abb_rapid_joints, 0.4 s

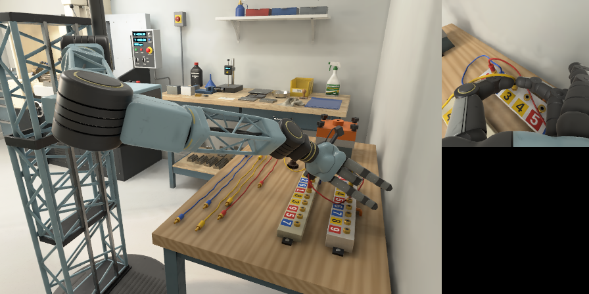R joints 52 95 72 107 30 -24 -27, 872 120 966, 71 51 -49, 55 -83 -7, 2, tips 0 -15 157, 30 110 168, 0 11 158, -30 114 166. Torso joints 648. Base. Camera 775 -762 1350, -32 88 -35, 94 34 0
MoveAbsJ [52.1,94.9,72.3,106.6,30.0,-23.9,-27.5], vmax, fine, tool0;
g_MoveTo 1.9;
Set_thumb [0.0,-14.6,156.7];
Set_index [30.3,109.6,168.3];
Set_middle [0.0,10.6,158.4];
Set_ring [-30.3,114.0,166.0];
Set_torso [648.4];
Set_base [0.0,0.0,0.0];

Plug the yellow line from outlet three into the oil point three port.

MoveAbsJ [54.2,91.0,74.6,112.5,32.8,-30.2,-25.4], vmax, fine, tool0;
g_MoveTo 26.0;
Set_thumb [0.0,-25.3,158.2];
Set_index [30.3,124.6,156.6];
Set_middle [0.0,22.9,160.2];
Set_ring [-30.3,120.0,161.0];
Set_torso [649.3];
Set_base [0.1,0.0,0.0];
